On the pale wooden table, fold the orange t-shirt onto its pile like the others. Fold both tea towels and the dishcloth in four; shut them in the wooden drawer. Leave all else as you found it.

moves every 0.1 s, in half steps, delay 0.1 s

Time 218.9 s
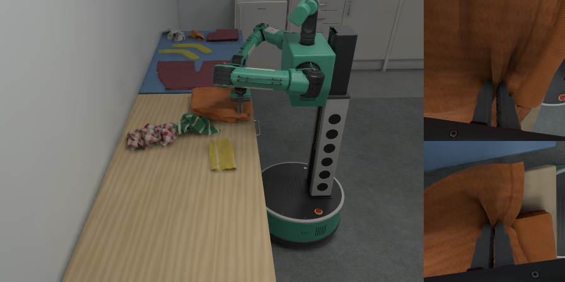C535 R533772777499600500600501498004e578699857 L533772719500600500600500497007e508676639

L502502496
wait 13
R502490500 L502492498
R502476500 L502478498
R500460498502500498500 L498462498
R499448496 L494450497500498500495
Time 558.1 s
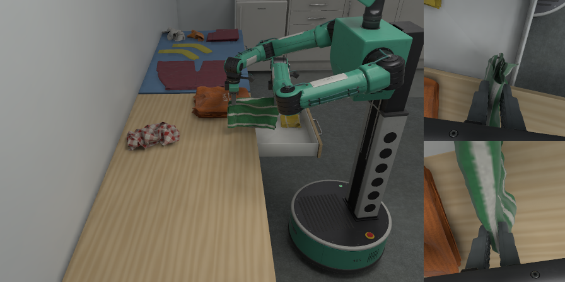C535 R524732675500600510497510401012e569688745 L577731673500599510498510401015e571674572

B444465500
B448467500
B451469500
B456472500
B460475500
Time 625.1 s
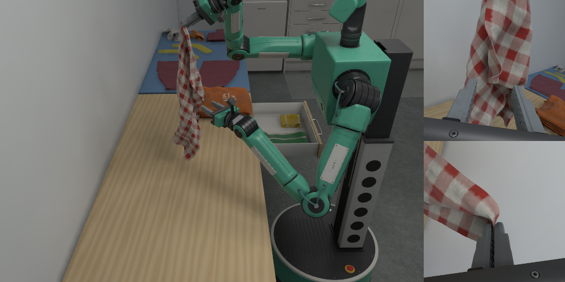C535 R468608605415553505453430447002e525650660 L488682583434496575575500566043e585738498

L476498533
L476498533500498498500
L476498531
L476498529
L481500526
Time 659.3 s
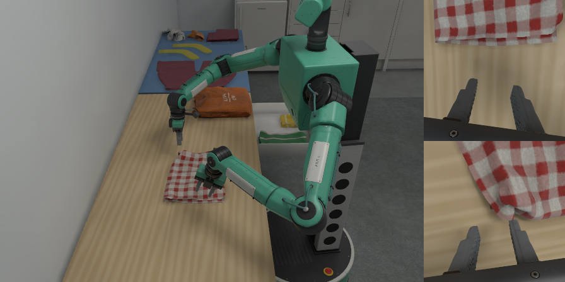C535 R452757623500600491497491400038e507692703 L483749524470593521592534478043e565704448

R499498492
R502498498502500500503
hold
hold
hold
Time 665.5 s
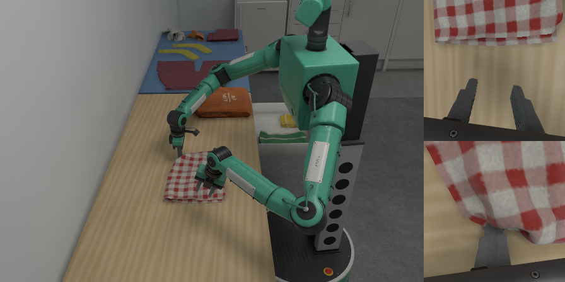C535 R452776619500600500497500400000e505699693 L483749524470593521591534478043e565704448

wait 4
R502500502
R502502502
hold
hold
R502500500
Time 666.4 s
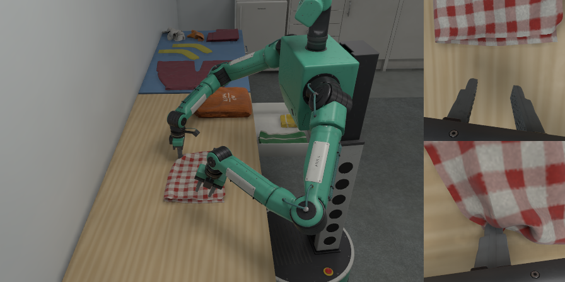C535 R452776619500600500497500400000e505700693 L483749524470593521591534478043e565704448

hold
hold
hold
hold
R502502500
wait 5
R500500502
R498500504
R495502507
R491502511
R488500513
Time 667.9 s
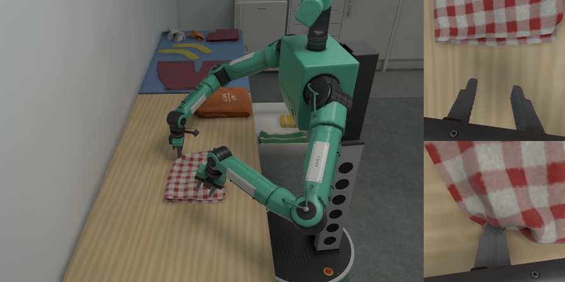C535 R452777620500600499497499400000e505700693 L483749524470593521591534478043e565704448

R488502513500500500500
R488502513
R488500513
R489502511
R489502511
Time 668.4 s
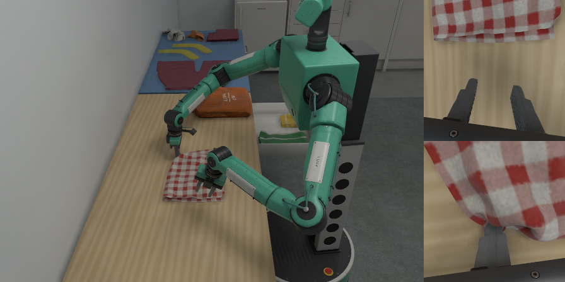C535 R448776622500600499497499400000e505699693 L483749524470593521591534478043e565704448

R488500513
R488502513
R488502513
R490502513
R491502511
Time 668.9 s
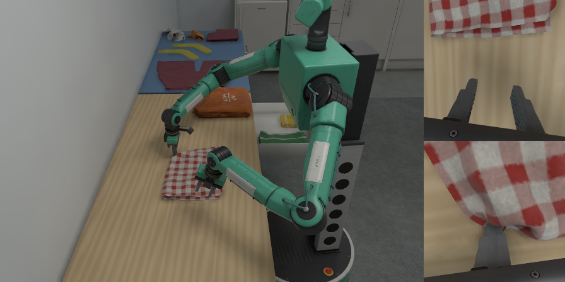C535 R445777625500600499497499400000e505699693 L483749524470593521591534478043e565704448

R493500509
R495502507
hold
hold
hold
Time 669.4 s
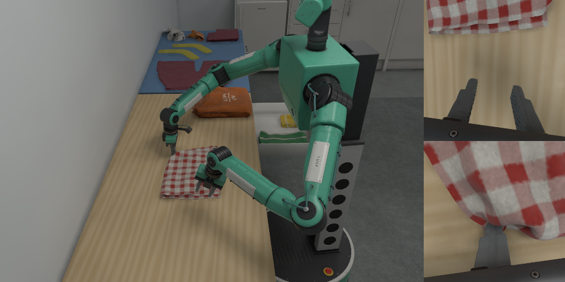C535 R443777626500600499497499400000e504698693 L483749524470593521591534478043e565704448

R500486502502500500510
R498470502502500500517
R499454496500500502500
R501444490500500502511
R505444476
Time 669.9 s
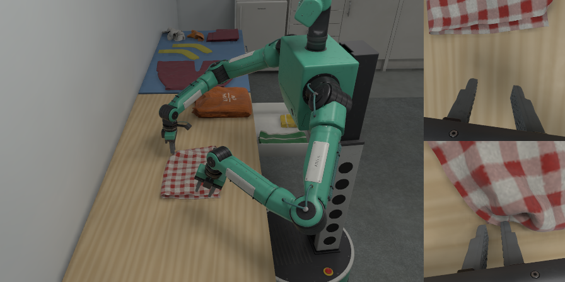C535 R443770626500600500497500400027e504696694 L483749524470593521592534478043e565704448

R507450463500500500509
R508456453
R508462455500500500503
R507468463
R505476476e486488482
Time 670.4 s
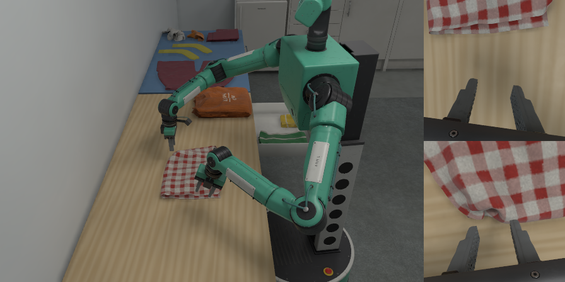C535 R444758615499600500497500400040e500693690 L483749524470593521592534478043e565704448

R506488489
hold
hold
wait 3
R499498504
hold
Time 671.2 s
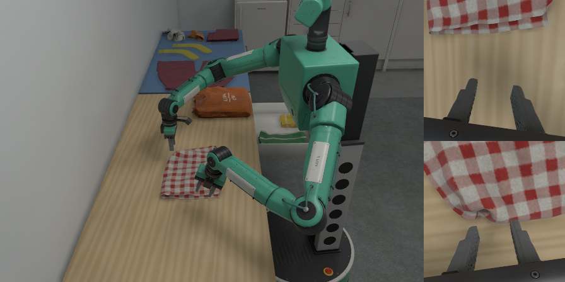C535 R444756613500600500497500400040e499691688 L483749524470593521591534478043e565704448

hold
hold
R502498488 L505498507496506499504
R501498474500500500503 L508500515492514499507
R499498462 L511502522488522496500
R498498453500500500504 L515502526484528496503
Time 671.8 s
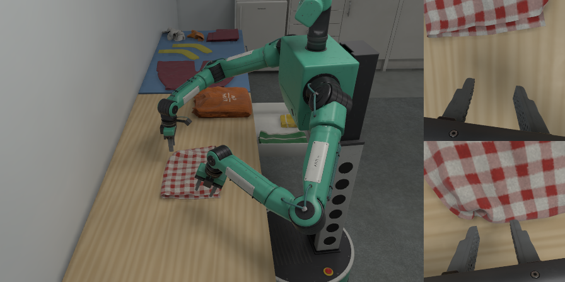C535 R444756611500600500497500400042e498692686 L484749526472594520590533473050e564704448

R498496451 L515504528482530496500
R498496451500500500500 L515506526484530496503
R498498451 L515506528484530496500
R498498451500500500504 L515508528482530496504
R500498454 L513508528482530496500
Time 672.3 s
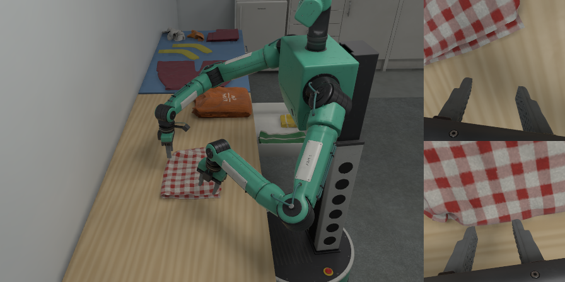C535 R443756597500600500497500400046e495693674 L487751532480597512580524445056e556705453

R500498456 L511508526484530496503
R500498456e490494452 L511508528484530496500
R500498454 L511508528484528496500
R500500456 L509510527489530494500
R500502456498500500503 L508512529493532493500
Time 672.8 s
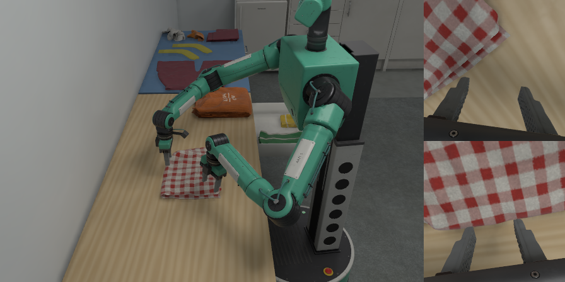C535 R442756585500600501497501400050e492692662 L490754539485599502562511422063e546707460

R500504454 L510514532495534493500
R500510454500500500500 L510516534497534494500
R500514456 L508518533499532494500
R502518456 L506520533499532494500
R501522458 L508522531497532494500
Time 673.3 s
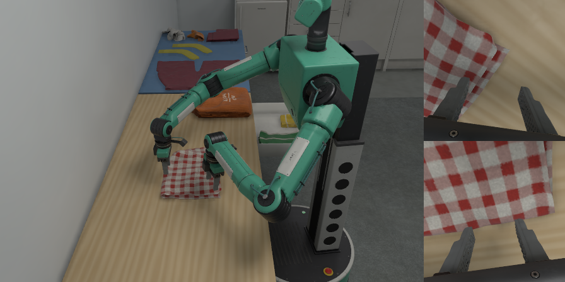C535 R441758572500600500497500400053e492693649 L492758547492600501536504407063e540707465

R501524458 L506524531497534494500
R501526458 L506524531497534494500
R503526460 L504524531497532494500
R502522470 L503520525499526496500
R502514482 L504514519501518496500
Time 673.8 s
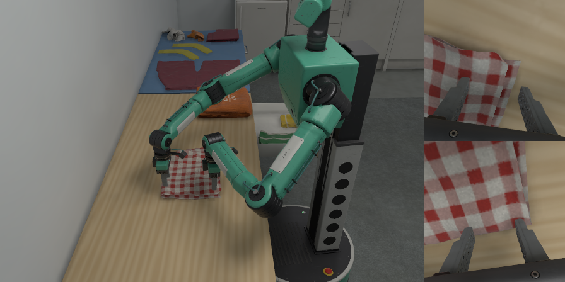C535 R441765560500600500497500400053e495694635 L493765555498600500506500400063e534709472

R503506492 L503506510500508498500
hold
hold
hold
hold
R500510502 L504512501
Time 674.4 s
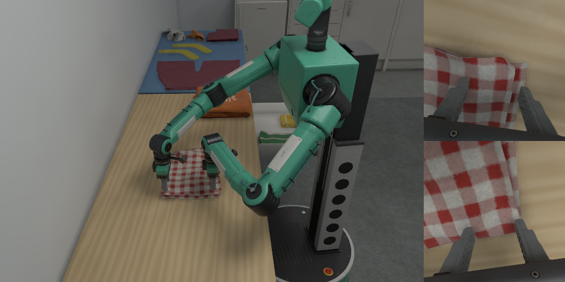C535 R441768557500600500497500400053e496695631 L493767558500600500498500400063e533709474

R498522504 L504524499502500500500e514514500
R498528504 L504530497504502501500
R498524504 L502526496504502501500
R499514504 L502516498502500500500
hold
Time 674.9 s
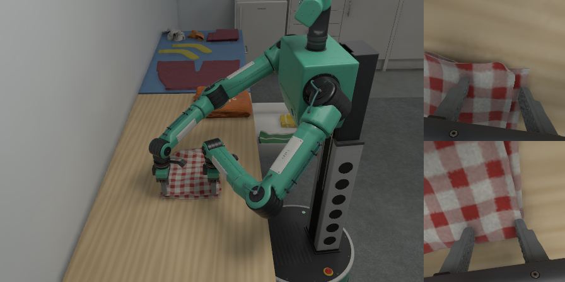C535 R440773558500600500497500400053e498696628 L494773557500600502497502400063e536711473

R502498502
R502498502498500500497
R502498500498500500496
R504498502
R504502502500500500503 L502502502
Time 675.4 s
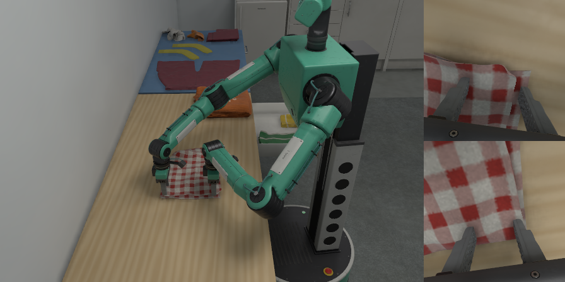C535 R439774558500600500497500400049e498697627 L494774557500600503497503400063e536712473

R502512502 L502512502
R502518500 L502520502
R504518502 L502520502
R503514504 L502514502
R501512504
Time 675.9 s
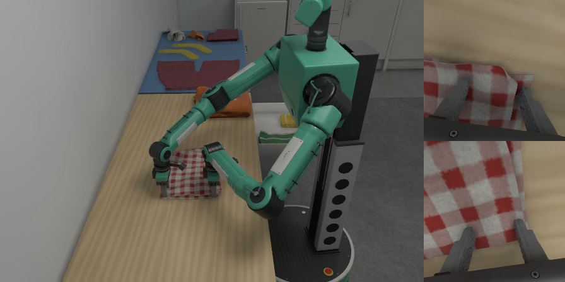C535 R440777557500600500497500400052e499698626 L494777557500600502497502400063e537712474

R501510504 L502508502
R501508504 L502506502
R501506504
hold
L502504502
